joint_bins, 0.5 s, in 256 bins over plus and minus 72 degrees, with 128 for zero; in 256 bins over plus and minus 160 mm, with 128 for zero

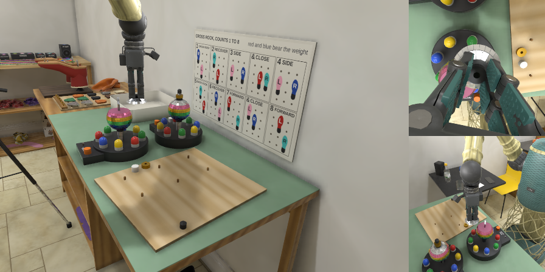R joints 144 12 34 101 -34 -58 74, 720 -32 1052, 1 0 -100, -51 -86 -1, 21. Torso joints 567. Camera 214 -872 1305, 66 64 -39, 71 -70 5

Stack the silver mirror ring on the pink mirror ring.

129 124 133 123 132 123 130 2 128
